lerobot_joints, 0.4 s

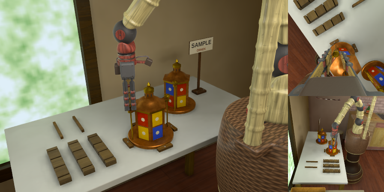R joints -39 9 35 97 0 39 -23, 434 329 968, 1 0 -100, 89 -46 0, 32. Torso joints 254. Base. Camera -402 743 1444, 78 -45 -43, -52 -86 -5
{"j1.pos": -39.2, "j2.pos": 8.8, "j3.pos": 34.7, "j4.pos": 96.8, "j5.pos": -0.2, "j6.pos": 39.0, "j7.pos": -23.2, "grip.pos": 24, "t1.pos": 254.2, "forward.pos": 0.0, "left.pos": 0.0, "turn_left.pos": 0.0}

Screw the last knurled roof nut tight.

{"j1.pos": -39.3, "j2.pos": 8.9, "j3.pos": 34.7, "j4.pos": 96.9, "j5.pos": -0.3, "j6.pos": 39.1, "j7.pos": -75.7, "grip.pos": 24, "t1.pos": 254.2, "forward.pos": 0.0, "left.pos": 0.0, "turn_left.pos": 0.0}
